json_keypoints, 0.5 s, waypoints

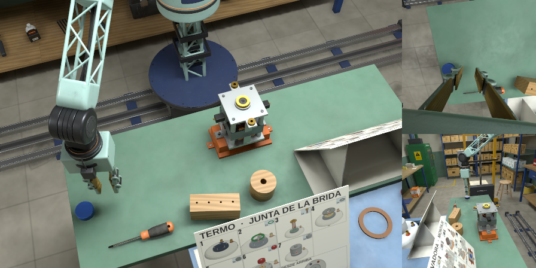R 906 -510 121, -1 1 -100, 26 97 1, 41. Base. Camera 1534 -377 1286, -52 14 -85, 30 95 -3
{"arm": {"points": [907.4, -511.3, 240.5, 898.3, -539.2, 120.2, 913.9, -480.3, 120.9]}, "base": [0.0, 0.0, 0.000]}

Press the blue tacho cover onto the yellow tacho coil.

{"arm": {"points": [912.1, -603.1, 206.6, 904.4, -633.0, 86.7, 920.1, -574.1, 86.5]}}
